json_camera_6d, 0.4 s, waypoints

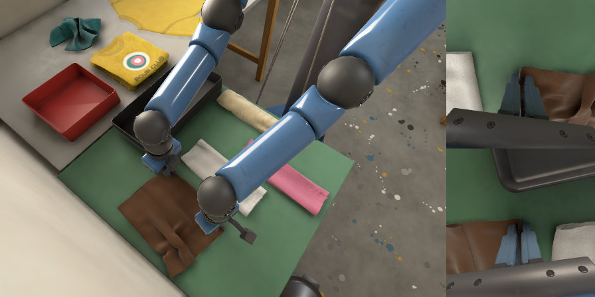R -158 64 745, -3 48 87, 62 -68 39, 10. L -16 197 676, -2 48 88, -78 54 -32, 10. Base. Camera 1503, 1 -47 -88
{"right": {"position": [-0.158, 0.064, 0.745], "rotation": [-0.787, -0.549, 0.280, 0.616, -0.682, 0.395], "gripper": 0.010}, "left": {"position": [-0.016, 0.197, 0.676], "rotation": [0.631, 0.686, -0.361, -0.775, 0.545, -0.319], "gripper": 0.010}, "base": [0.000, 0.000, 0.000]}

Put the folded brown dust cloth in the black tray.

{"right": {"position": [-0.161, 0.065, 0.743], "rotation": [-0.787, -0.549, 0.280, 0.616, -0.686, 0.387], "gripper": 0.005}, "left": {"position": [-0.019, 0.199, 0.674], "rotation": [0.631, 0.687, -0.361, -0.776, 0.547, -0.316], "gripper": 0.006}, "base": [0.000, 0.000, 0.001]}
